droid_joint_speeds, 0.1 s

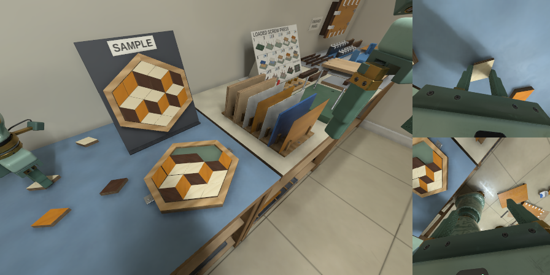R joints 151 59 -94 121 -103 136 -164, 379 -256 280, 0 0 -100, 0 -100 0, 110. L joints 108 74 -98 98 122 -103 28, 504 450 22, -1 1 -100, -46 -89 0, 37. Torso joints 183. Base. Camera 223 -6 419, 73 -5 -68, -7 -100 0

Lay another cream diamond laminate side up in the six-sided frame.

[0.00, 0.00, 0.00, 0.00, 0.00, 0.00, 0.00, 0.00, 0.15, -0.03, 0.05, 0.00, 0.22, -0.29, 0.16, 0.75, 0.000, 0.000, 0.000, 0.00]
